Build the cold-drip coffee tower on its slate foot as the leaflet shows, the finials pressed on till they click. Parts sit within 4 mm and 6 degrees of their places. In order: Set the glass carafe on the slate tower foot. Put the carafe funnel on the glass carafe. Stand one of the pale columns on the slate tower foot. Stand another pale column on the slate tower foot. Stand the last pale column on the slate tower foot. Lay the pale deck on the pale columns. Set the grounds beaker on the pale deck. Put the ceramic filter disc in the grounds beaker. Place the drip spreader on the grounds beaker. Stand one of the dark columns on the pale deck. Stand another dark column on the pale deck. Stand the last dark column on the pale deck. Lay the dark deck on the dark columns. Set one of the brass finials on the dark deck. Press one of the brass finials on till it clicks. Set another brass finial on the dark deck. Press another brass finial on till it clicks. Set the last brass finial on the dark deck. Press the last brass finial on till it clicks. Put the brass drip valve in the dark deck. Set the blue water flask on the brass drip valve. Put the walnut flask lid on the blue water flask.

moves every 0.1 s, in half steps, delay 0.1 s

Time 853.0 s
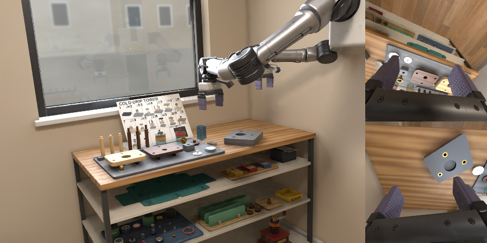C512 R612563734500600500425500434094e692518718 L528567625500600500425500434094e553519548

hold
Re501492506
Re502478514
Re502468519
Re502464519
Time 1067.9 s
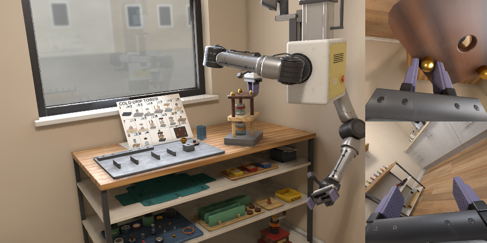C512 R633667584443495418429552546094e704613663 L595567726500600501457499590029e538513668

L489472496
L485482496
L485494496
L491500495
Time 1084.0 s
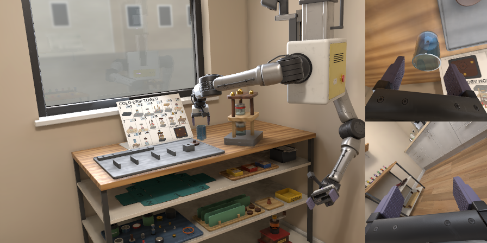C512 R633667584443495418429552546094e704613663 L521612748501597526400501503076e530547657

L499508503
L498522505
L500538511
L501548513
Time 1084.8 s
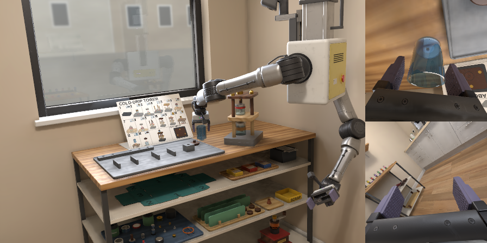C512 R633667584443495418429552546094e704613663 L521623751500597526400500502076e535554662

hold
L500498500500500500460
L498498501500500500460
L500500500500500500460
L500500500
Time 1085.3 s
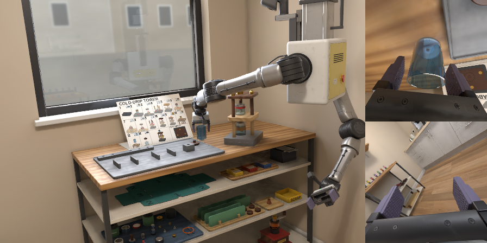C512 R633667584443495418429552546094e704613663 L521623751500596526400500502076e535554662

L500500500500500500460
L500500500500500500460
L500500500500500500490
L500500500500500500490
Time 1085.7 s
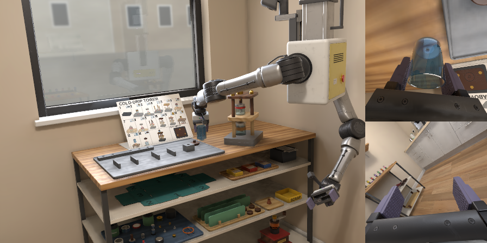C512 R633667584443495418429552546094e704613663 L521623751500596526400500502058e535554662

L500500500500500500490
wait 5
L500490500
L500478500
L500456500e486468493
L500436500e482456493
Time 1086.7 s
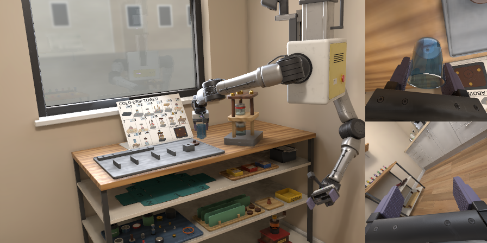C512 R634667584443495418429552546094e704613663 L521620751500597526400500502058e535553662

L500416500e480452489
L506404498e479446483
L511398495e480440485
L515396494e483440481
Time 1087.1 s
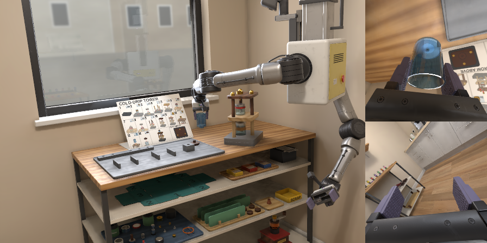C512 R633667584443495418429552546094e704613663 L522601751500596526400500502058e530543659

L523396492e487444484
L531398491e491442484
L539404490e493442483
L546408485e494444487
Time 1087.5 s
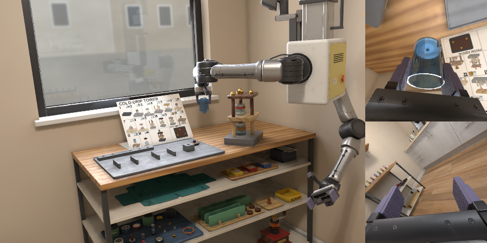C512 R633667584443495418429552546094e704613663 L528579749500596526400500502058e527530655

L557414482499502498500e496448486
L567422480e498452486
L579436477e500460491
L587444473e503460492
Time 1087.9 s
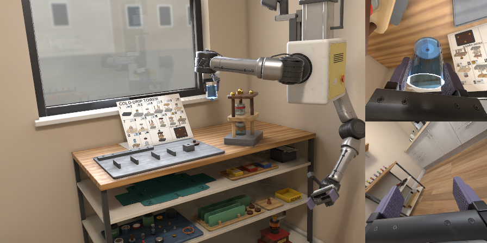C512 R633667584443495418429552546094e704613663 L541561744501596526400500503058e526518652

L589450475e507458495
L589452475
L591454474499502498500
L587460473
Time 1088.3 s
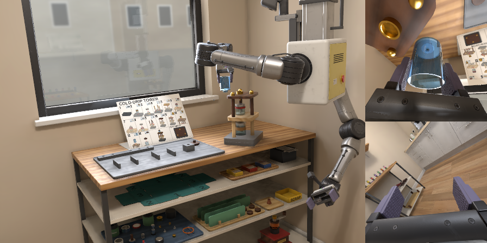C512 R633667584443495418429552546094e704613663 L562549738501597526400500503058e528508651

L576472478
L560486483
L539500490
L519510494e503496503
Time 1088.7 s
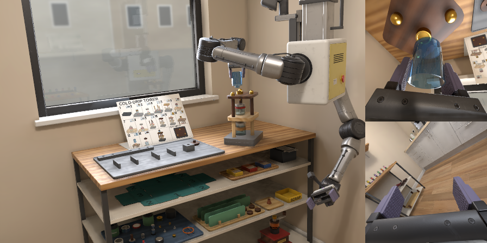C512 R634667584443495418429552546094e704614663 L576545734501597526400500504058e530504653

L506510498
hold
hold
L501508502
L503518503
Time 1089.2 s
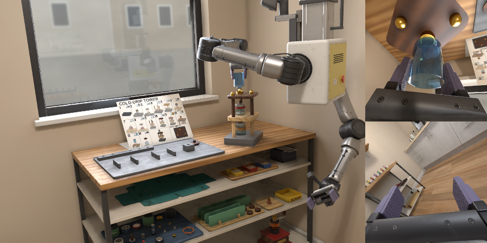C512 R633666584443495418429552546094e704614663 L576546734502597526400501504058e531504653

L503524503501502502500
L503524501
L500522500
L500518500
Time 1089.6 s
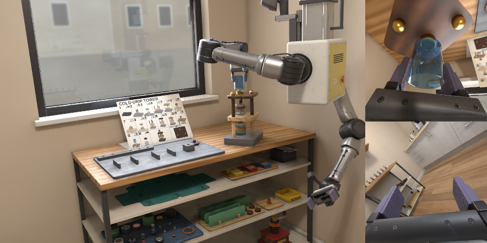C512 R634667584443495418429552546094e704614663 L577551734501596526400500505058e530506654

L500510500
hold
hold
L500502500500500500512
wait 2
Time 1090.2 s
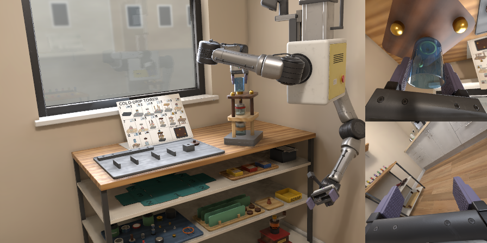C512 R633667584443495418429552546094e704614663 L577553734501596526400500505058e530508655

hold
hold
hold
hold
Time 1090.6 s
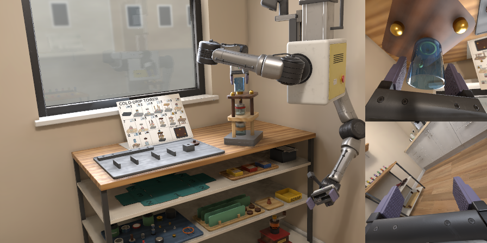C512 R633667584443495418429552546094e704614663 L577554734501596526400500505070e530508655

hold
L500490500
L500476500
L498454501
L496436500500500500463
L486430497e505462487
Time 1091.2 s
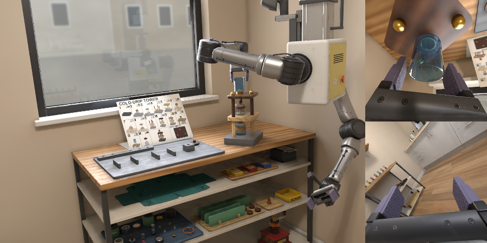C512 R633667584443495418429552546094e704614663 L577548734501596526400500505070e531505654

L473438494497498499500
L452466490494498501500
L433498485492500501500
L419528483491500500500
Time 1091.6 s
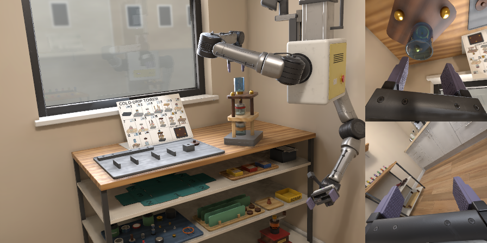C512 R633667584443495418429552546094e704613663 L569536733501597524400500504054e529501649

L412550483491500500500
L414564483489500500500
L417570484489498500500e479534472
L419572483492498501500
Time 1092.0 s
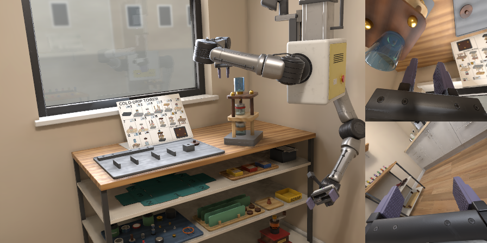C512 R633667584443495418429552546094e704613663 L553545729501598517400501504033e525507644

L419574485492500501500
L422578486492500501500
L424580485492500501500
L428582485492500501500
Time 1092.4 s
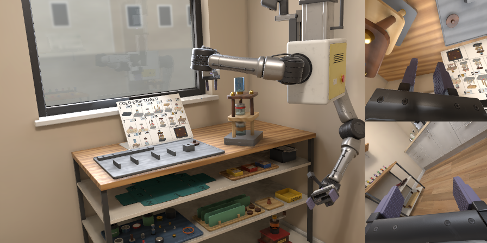C512 R633667584443495418429552546094e704613663 L535562726501599511400501503033e522516640

L434586487492500501500e496538500
L441590489494498501500
L445592489494498501500
L452598490496500500500
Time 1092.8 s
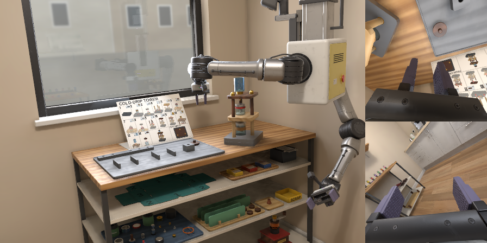C512 R633667584443495418429552546094e704613663 L521580723501600505400501503033e520525639

L460602493496500500500
L469604494e507552517
L477602497498500501500
L486590497
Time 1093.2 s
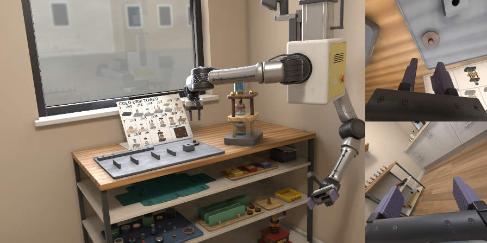C512 R633667584443495418429552546094e704613663 L511603721501600501400501503033e521538642

L493574499
L496552500
L497532499
L500514500
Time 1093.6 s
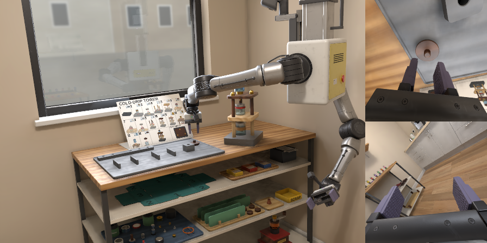C512 R634667584443495418429552546094e704613663 L509619721501600501400501503033e524547644

hold
L500500500498500501500
hold
L500498500500500500500
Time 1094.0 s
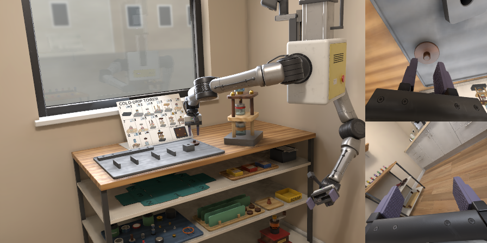C512 R633667584443495418429552546094e704613663 L509621721501600501400501503033e524548645

L500500500
L500508500
L500520500
L500536500
L500546500e510520513
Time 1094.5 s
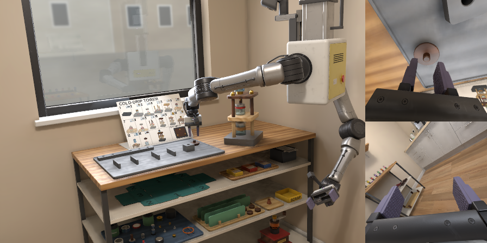C512 R633667584443495418429552546094e704613663 L509623721501600500400501503033e524549645

L500540500499500503500
L500526500
L500512500
hold
